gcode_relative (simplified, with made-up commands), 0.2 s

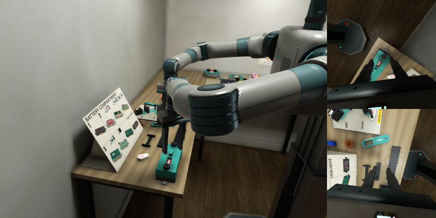R 563 -218 992, 0 0 -100, -99 14 0, 37. L 526 140 1014, 1 0 -100, 83 55 0, 60. Camera 519 934 1556, 6 -90 -42, -100 -8 4

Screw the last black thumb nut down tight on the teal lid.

M2
